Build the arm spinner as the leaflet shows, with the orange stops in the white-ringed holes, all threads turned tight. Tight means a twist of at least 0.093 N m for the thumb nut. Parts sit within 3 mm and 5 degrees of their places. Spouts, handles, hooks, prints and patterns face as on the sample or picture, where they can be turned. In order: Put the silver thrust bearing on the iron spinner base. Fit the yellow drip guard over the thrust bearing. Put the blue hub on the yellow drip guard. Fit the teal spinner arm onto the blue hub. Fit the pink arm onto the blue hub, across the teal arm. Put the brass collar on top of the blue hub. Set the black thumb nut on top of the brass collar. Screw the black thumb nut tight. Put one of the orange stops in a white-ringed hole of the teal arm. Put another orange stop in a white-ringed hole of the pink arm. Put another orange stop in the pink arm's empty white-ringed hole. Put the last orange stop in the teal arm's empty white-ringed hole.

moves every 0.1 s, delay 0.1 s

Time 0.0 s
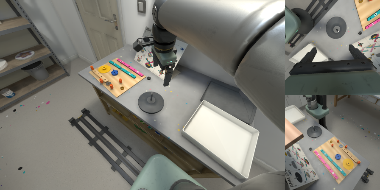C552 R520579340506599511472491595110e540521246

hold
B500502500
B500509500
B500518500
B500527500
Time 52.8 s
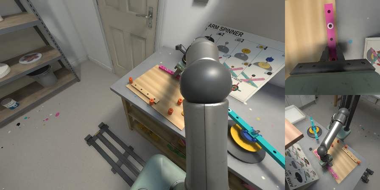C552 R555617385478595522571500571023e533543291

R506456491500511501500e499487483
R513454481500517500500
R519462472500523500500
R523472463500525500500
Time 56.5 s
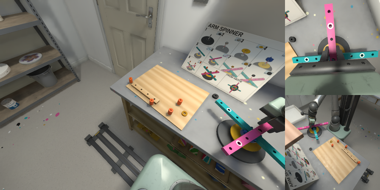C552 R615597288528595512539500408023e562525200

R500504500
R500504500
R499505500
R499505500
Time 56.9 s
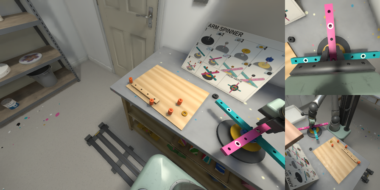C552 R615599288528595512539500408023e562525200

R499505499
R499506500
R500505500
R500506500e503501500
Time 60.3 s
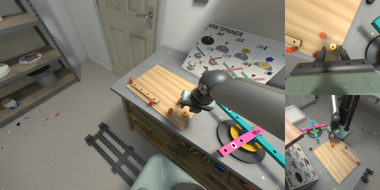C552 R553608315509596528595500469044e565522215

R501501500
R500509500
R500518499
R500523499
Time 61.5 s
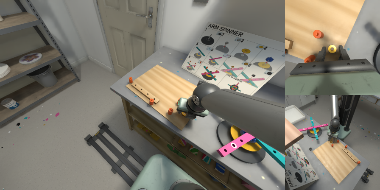C552 R553620315509596528595500469044e560520220

hold
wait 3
R501493499
R504484497
R514477492500502500500e516505480
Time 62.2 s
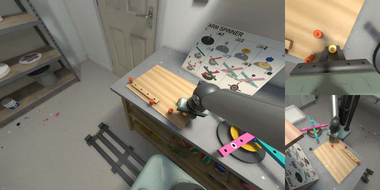C552 R553619315509596528595500469026e561521219

R525475486500505500500e520508473
R533475481500506500500e519511468
R537475479500506499500e515512467
R539477478500506500500e512512469
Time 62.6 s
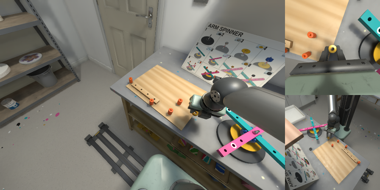C552 R563608309510596527593501463026e569524207

R539479478500506500500e509513471
R539479478499506499500e506513474
R539479478499506499500e504512477
R540480478500506500500e503510478
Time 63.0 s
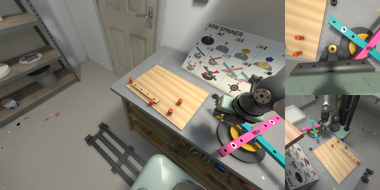C552 R580598299513596526589500455026e573530194

R540482477500506500500e501509481
R540487477500506499500e500508484
R537493479500506499500e500508487
R526504485500504500500
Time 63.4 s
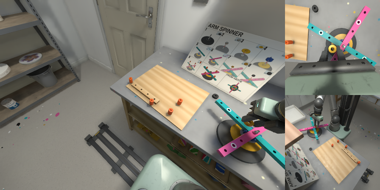C552 R598591289515596525585500447026e574535185

R514511492499502500500
R505509497
R501503500500501499500
R500500500
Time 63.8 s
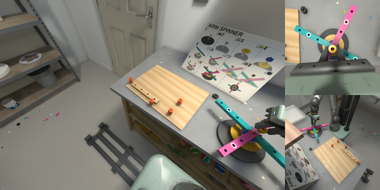C552 R606593284516596524583500444026e574536183

hold
hold
R500502500
R501505501500500501500
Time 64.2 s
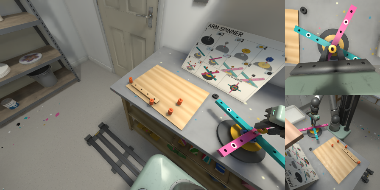C552 R606593284517596524582500443026e574536183

R501506501
R500505500
R500505500
R500506500
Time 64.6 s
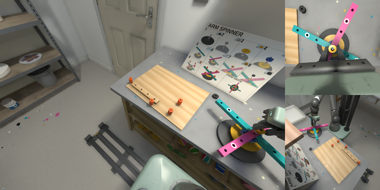C552 R606596285516596524582500443026e574536183

R500505500
R500504500
R500503500
R500503500
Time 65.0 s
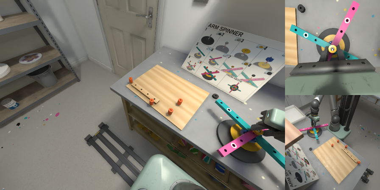C552 R606598285516596524582500443026e574536183

R500505500
R499506499e503502499
R500500500500500500500
hold
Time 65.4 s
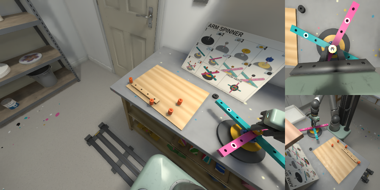C552 R606598285517595525582501443026e574536183

R500500500
hold
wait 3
R500498500504500497500
R500496500509500493500
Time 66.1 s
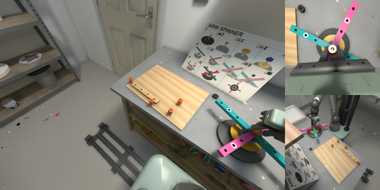C552 R606598285516596524582500443026e574536183

R500497500508500494500
R500501500
R500503500
R500503500
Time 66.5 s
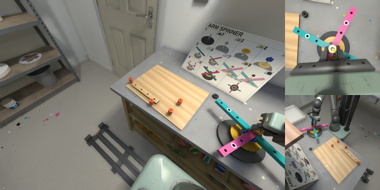C552 R606597285523591533582500443026e572539177

R500503500
R500504500
R500505500
R500500500
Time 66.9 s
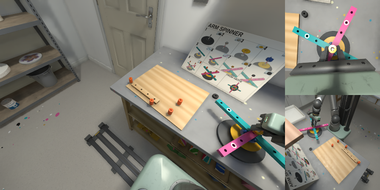C552 R606598285523591534582500443026e572539177

hold
hold
hold
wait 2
R500499500502500499500
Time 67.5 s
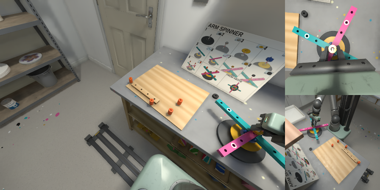C552 R606598285523591533582500443026e572538177

R500497500505500497500
R501497500505500497500
R500500501503500498500
R500502501
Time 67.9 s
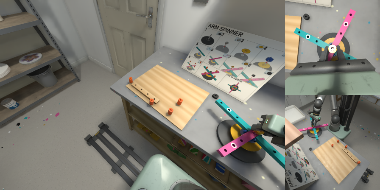C552 R607597285526589538582500443026e570540175

R500502500
R501503500
R501504500
R500504500
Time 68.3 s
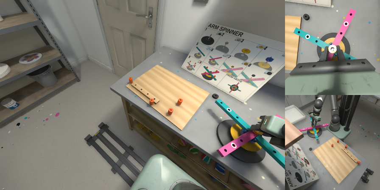C552 R607598285526588539582500443026e570540174

R500506500
R500507500
R500500500
hold
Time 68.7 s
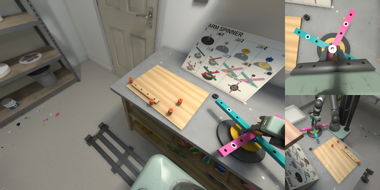C552 R607598285527588540582500443026e570540174

hold
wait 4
R500499500
R499498501
R499499501
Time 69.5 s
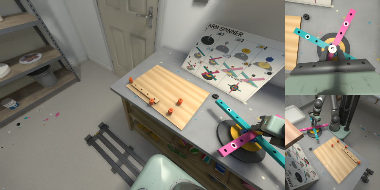C552 R606598285526588539582500443026e570540174

R500501500
hold
R500502500
R500503500
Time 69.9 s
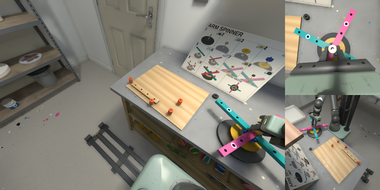C552 R606598285526588539582500443026e570540174

R500504500
R500506500
R500500500500500500500
hold
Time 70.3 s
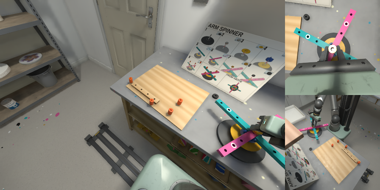C552 R606598285527588539582500443026e569540174

hold
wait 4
R500500499
R500499499499500500500
R500500499
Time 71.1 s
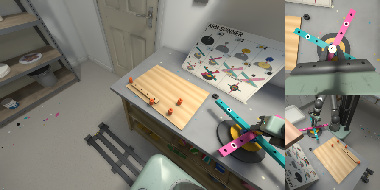C552 R606598285527588539582500443026e569540174

R500502500
R500503499
R500504500
R500506500
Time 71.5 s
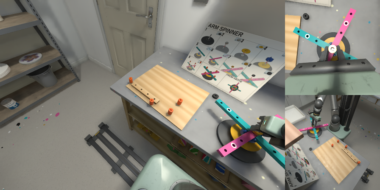C552 R606598285527588538582500443026e569540174

R500505500
R500503500
hold
hold
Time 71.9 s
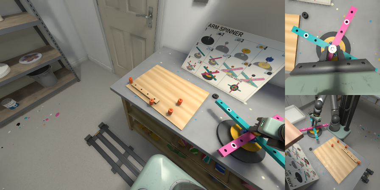C552 R606600284527588538582500443026e569540174

R501500500500500500516
hold
hold
hold
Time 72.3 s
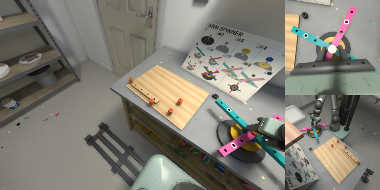C552 R606600284527588538582500443042e569540174

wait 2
R500492501
R499485504500499501500
R499486515498494502500
R498491527495488503500e524490527
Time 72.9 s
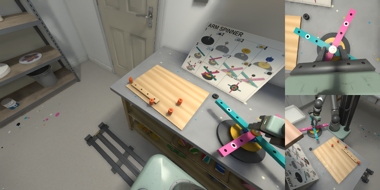C552 R606597285526589538583500444042e569539175

R498496533493485503500e527488536
R498499534493485503500e524488539
R498502534493485503500
R498503533493485502500
